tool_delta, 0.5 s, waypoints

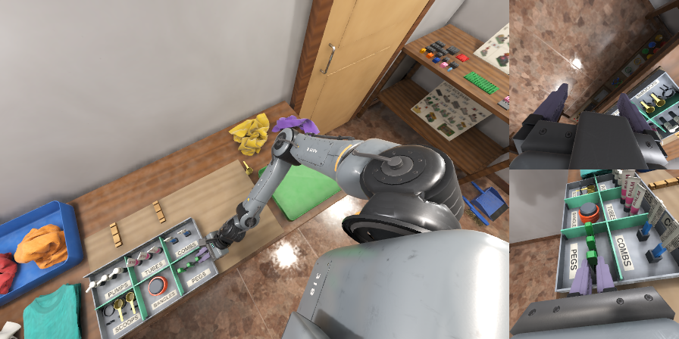R -213 858 18, -67 61 -41, -52 0 85, 15. L -316 751 -343, 0 100 0, -87 0 49, 94. Base. Camera 930, 0 90 43, 100 0 0

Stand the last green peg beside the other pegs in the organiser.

R494500504500500500494 L500500500 B500500500
